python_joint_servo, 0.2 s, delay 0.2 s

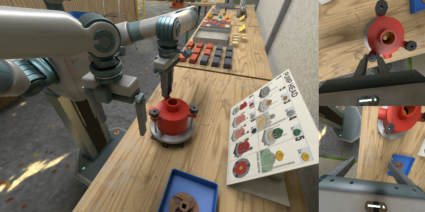R joints 141 40 -124 116 -55 78 143, 495 -218 227, 0 0 -100, 99 14 0, 128. L joints 104 26 -84 111 106 -96 -95, 511 63 169, 0 -1 -100, -4 -100 1, 32. Torso joints 631. Base. Camera 753 -444 586, -36 65 -67, 88 47 -2
right.servo_j([2.458, 0.696, -2.171, 2.026, -0.966, 1.355, 2.490])
right.gripper.move(0.128)
left.servo_j([1.814, 0.451, -1.472, 1.945, 1.848, -1.671, -1.662])
left.gripper.move(0.032)
torso.move(0.631)
base.move(0.000, 0.000, 0.000)

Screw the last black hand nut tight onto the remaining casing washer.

right.servo_j([2.457, 0.696, -2.171, 2.025, -0.965, 1.356, 2.490])
left.servo_j([1.785, 0.443, -1.435, 1.941, 1.836, -1.713, -2.075])
left.gripper.move(0.045)
